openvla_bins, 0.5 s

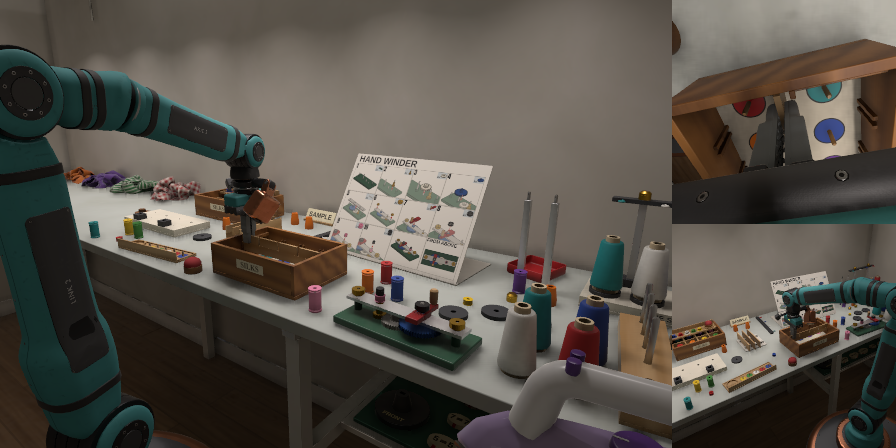R -225 35 1170, 1 96 26, 61 -21 77, 4. Base. Camera 1220, -1 -96 -26

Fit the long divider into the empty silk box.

129 145 132 128 128 128 0 128 128 128
